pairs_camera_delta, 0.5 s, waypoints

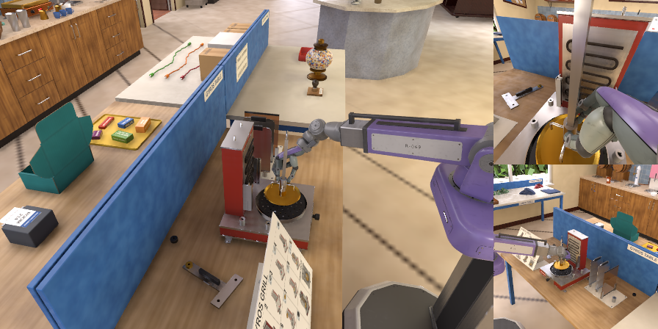R 139 52 1303, -12 99 9, -97 -14 19, 24, tips 14 25 122, 24 65 123, 6 63 123, -7 29 64, -17 31 56. Base. Camera 1021, -1 -81 -59

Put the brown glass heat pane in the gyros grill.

position x=-1 y=+0 z=+0 rotation rx=+0.0 ry=-0.1 rz=-0.1 grip=+18 thumb thumb_x=+1 thumb_y=-6 thumb_z=+0 index index_x=+0 index_y=+10 index_z=-1 middle middle_x=+1 middle_y=+12 middle_z=+0 ring ring_x=-1 ring_y=+1 ring_z=+7 little little_x=+0 little_y=+0 little_z=+10
